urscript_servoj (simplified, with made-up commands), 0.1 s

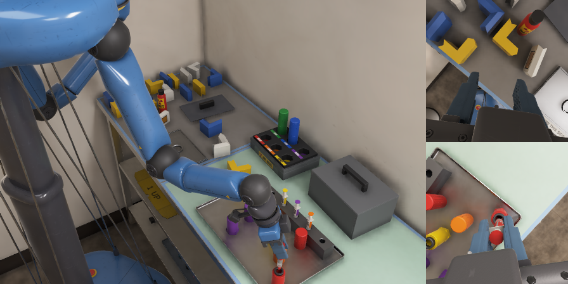R joints 102 19 92 10 -93 -29, 11 -740 164, 11 -32 -94, -95 -32 0, 20. L joints -20 4 120 -7 -105 17, 483 95 206, 34 0 -94, 0 -100 0, 50. Torso joints 825. Base. Camera -708 -937 1104, 69 38 -62, 46 -89 -3
right: servoj([1.7727, 0.3272, 1.6000, 0.1699, -1.6220, -0.4979])
right: rq_move(201)
left: servoj([-0.3556, 0.0750, 2.0870, -0.1259, -1.8318, 0.3022])
left: rq_move(121)
set_torso([0.825])
set_base([0.000, 0.000, 0.0000])

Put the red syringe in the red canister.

right: servoj([1.7722, 0.3254, 1.5924, 0.1702, -1.6134, -0.5003])
right: rq_move(214)
left: servoj([-0.3565, 0.0748, 2.0877, -0.1266, -1.8323, 0.3028])
set_base([0.000, 0.000, -0.0001])
